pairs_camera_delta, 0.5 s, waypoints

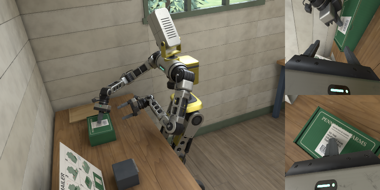R -296 183 1473, -20 97 -11, -88 -13 45, 0. L -139 119 1426, -91 40 -11, 30 82 49, 80. Base. Camera 892, -10 -89 -45

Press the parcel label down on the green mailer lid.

R: position x=+33 y=-13 z=+5 rotation rx=+0.3 ry=+0.3 rz=-0.6 grip=+1 | L: position x=+0 y=+1 z=+0 rotation rx=-0.1 ry=-0.1 rz=-0.4 | base forward=-1 left=+0 turn_left=+0.0
